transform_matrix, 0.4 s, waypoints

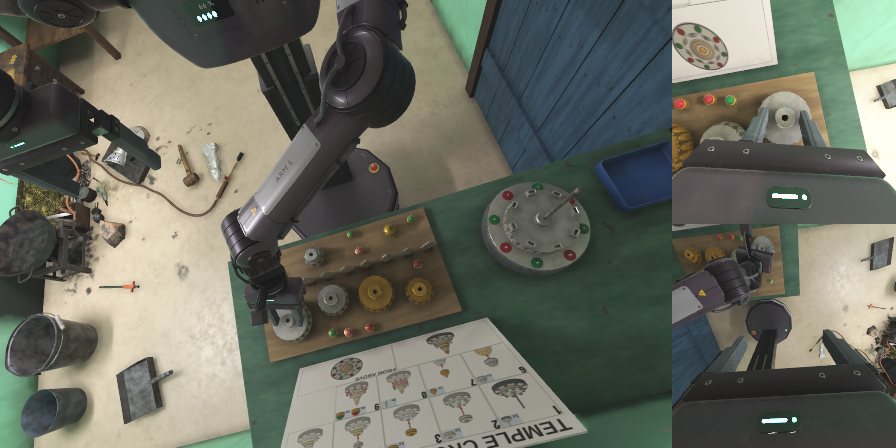R 363 -201 456, 0 0 -100, 0 -100 0, 110. L 552 -132 59, 48 -13 -87, -26 -97 0, 45. Base. Camera 640 101 778, -35 -10 -93, 23 95 -19
right matrix: 1.000 0.001 -0.002 0.363 0.001 -1.000 0.000 -0.201 -0.002 0.000 -1.000 0.456; gripper: 0.110
left matrix: 0.838 -0.262 0.479 0.552 -0.229 -0.965 -0.126 -0.132 0.495 -0.005 -0.869 0.059; gripper: 0.045
base: 0.000 0.000 0.000

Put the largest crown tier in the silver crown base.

left matrix: 0.837 -0.262 0.481 0.552 -0.229 -0.965 -0.128 -0.131 0.498 -0.003 -0.867 0.059; gripper: 0.005
